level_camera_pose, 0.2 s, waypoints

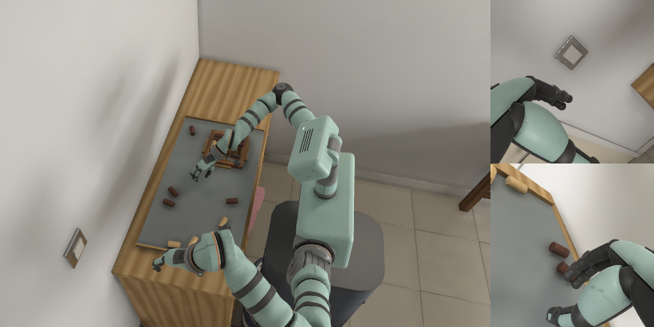R -91 1292 903, -22 97 -10, -83 -24 -51, 34, tips 12 16 104, 18 62 106, 4 63 105. L -98 912 366, 0 100 0, 98 0 -18, 81, tips 13 10 103, 18 -89 104, 3 -90 105. Base. Camera 1367, 5 80 60, 100 -7 0
R477823476478597490417476449034t500500500i500500500m500500500 L476728341500600500598500482081t500500500i500500500m500500500 B500500500

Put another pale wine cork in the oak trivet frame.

R468823445492599490443487419034t499499500m500501500 L476728342500600500598500482081
